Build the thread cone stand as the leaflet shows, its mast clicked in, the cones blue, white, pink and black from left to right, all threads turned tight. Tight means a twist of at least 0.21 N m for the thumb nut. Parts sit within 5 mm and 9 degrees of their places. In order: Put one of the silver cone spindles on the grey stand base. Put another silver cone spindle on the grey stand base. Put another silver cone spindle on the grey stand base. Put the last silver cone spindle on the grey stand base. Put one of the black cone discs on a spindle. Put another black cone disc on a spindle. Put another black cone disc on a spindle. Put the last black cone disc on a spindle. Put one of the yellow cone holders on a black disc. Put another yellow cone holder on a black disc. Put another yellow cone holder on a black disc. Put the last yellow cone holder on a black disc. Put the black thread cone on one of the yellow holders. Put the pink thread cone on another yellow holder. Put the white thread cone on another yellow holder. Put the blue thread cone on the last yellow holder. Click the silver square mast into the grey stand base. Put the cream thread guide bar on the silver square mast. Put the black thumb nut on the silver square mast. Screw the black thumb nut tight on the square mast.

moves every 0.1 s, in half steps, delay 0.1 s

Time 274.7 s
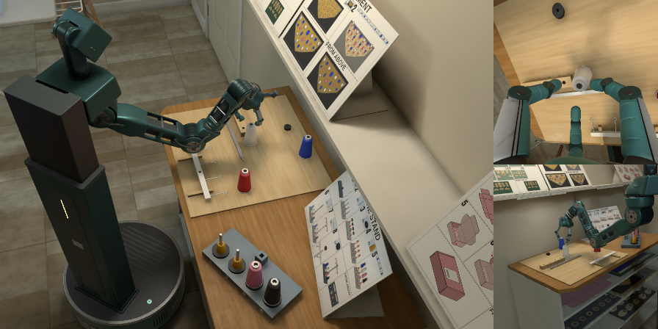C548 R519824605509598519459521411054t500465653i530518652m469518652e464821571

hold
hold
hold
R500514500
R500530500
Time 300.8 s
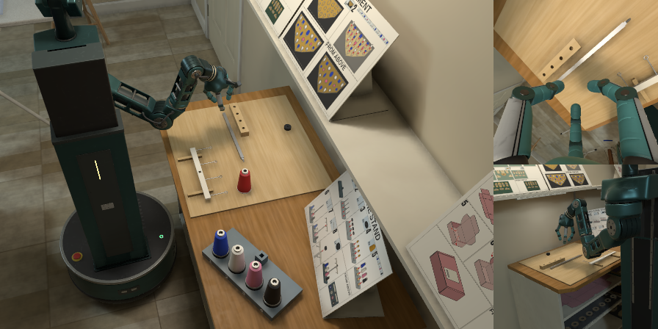C548 R490815617518597514421523443044t500470652i526515652m474515653e435821601

R518524484499510507500
R534540471497518511500
R542552463495524514500
R545562454492528517500
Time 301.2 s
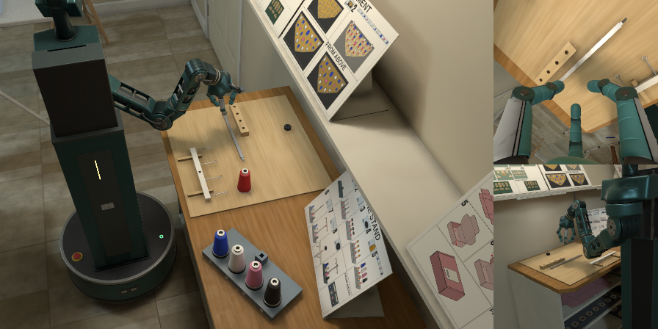C548 R495821612513599511415517450044t500470652i526515652m474515653e434821600

R542570451489528517500
R536574451487524516500
R528574457489520511500
R515562473493512507500
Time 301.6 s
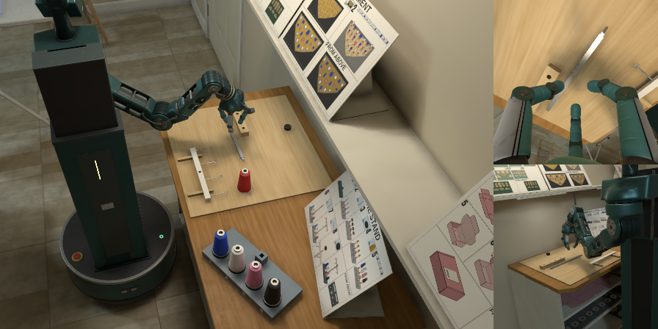C548 R502836602501600502406502466044t500470652i526515652m474515653e434821600

R506548489496506501500
R501526499
hold
hold
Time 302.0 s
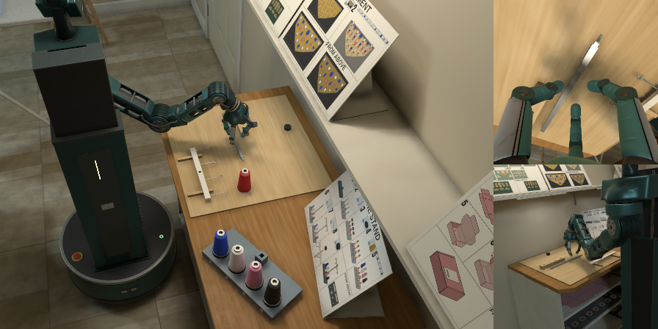C548 R504844600500600500405500470044t500470652i526515652m474515653e433824600

R499500501
R499502501
R499512501
R499524501
